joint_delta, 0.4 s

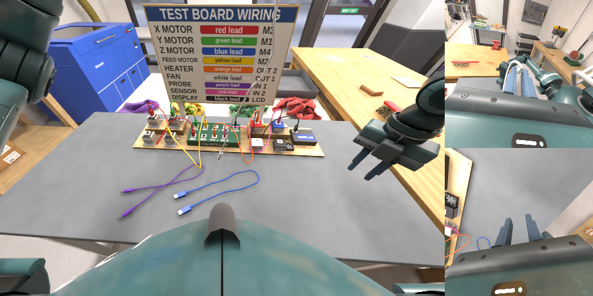R joints 79 84 -70 125 95 -98 92, 332 -354 142, -2 1 -100, -77 -64 1, 28. L joints 102 17 -49 76 141 -70 -33, 383 -65 562, -34 -92 -19, -94 35 0, 11. Torso joints 418. Base. Head 0 47. Camera 109 -1 465, 68 0 -73, 0 -100 0

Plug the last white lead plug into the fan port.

R500499500499500499500500 L500501500501500501500489 B494489465 E501500
